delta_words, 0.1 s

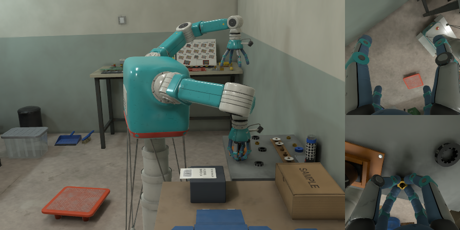R 244 572 1351, -1 100 0, -51 0 -86, 13, tips 0 -13 122, 13 0 122, 0 13 122, -14 0 122. L 323 288 1961, 0 100 0, 19 0 -98, 126, tips 0 73 123, 73 0 123, 0 -73 123, -73 0 123. Base. Camera 583, -1 28 96, 100 4 0

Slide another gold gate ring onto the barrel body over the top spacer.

R up 16 tipaway 0 close 13t500507496i489500495m500490495r511500494 L right 0 B500500500
